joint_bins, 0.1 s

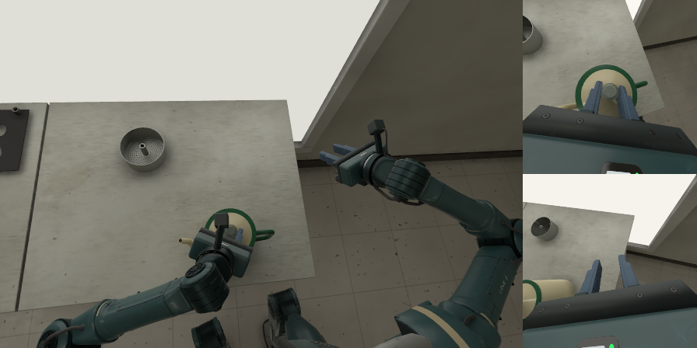R joints 58 69 -44 129 -117 78 42, 475 -264 267, 67 13 -73, 20 -98 0, 31. L joints 54 27 -57 134 -135 94 42, 387 11 202, 48 -41 -78, -66 -75 -1, 28. Torso joints 354. Base. Camera 269 89 899, 30 -25 -92, -35 -93 14

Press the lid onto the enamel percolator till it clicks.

128 128 128 128 128 127 128 72 128 128 128 128 128 128 128 1 128 128 128 128
